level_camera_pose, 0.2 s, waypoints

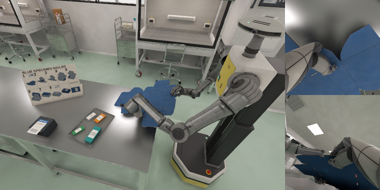R 279 751 852, -77 17 -62, -27 -96 7, 0, tips 18 44 134, 24 58 135, 7 58 136, -11 58 131. L 1 834 777, 26 34 90, -21 -89 40, 0, tips 17 -42 133, 24 -56 135, 6 -56 136, -11 -74 131. Base. Camera 894, 2 66 75, 100 -3 0
R570688463423517438473404507000t500500500i500500500m500500500r500500500 L500708444526534590479411540000t500500500i500500500m500500500r500500500 B500500500

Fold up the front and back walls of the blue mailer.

R569692463424519438469405508000t498525489i498485493m499490495r500499499 L499709444525534591492408537000t501477490i498513494m499510495r500501500
